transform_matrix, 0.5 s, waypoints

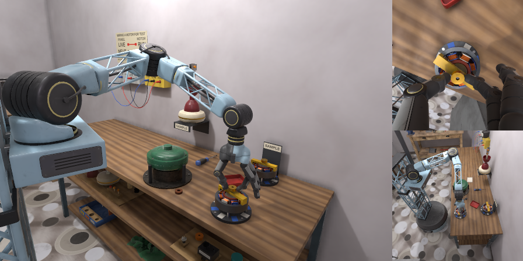R 622 -167 115, 0 -1 -100, 62 -79 1, 30, tips 0 -28 176, 30 95 176, 0 26 178, -30 94 176. Base. Camera 12 -741 583, 57 77 -29, 81 -59 3
matrix: 0.787 0.617 -0.001 0.622 0.617 -0.787 -0.012 -0.167 -0.008 0.009 -1.000 0.115; gripper: 0.030; thumb: 0.000 -0.028 0.176; index: 0.030 0.095 0.176; middle: 0.000 0.026 0.178; ring: -0.030 0.094 0.176
base: 0.000 0.000 0.000

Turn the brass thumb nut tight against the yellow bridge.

matrix: 0.062 0.998 -0.007 0.622 0.998 -0.062 -0.009 -0.167 -0.009 -0.006 -1.000 0.116; gripper: 0.041; thumb: 0.000 -0.034 0.176; index: 0.030 0.124 0.158; middle: 0.000 0.032 0.178; ring: -0.030 0.122 0.159
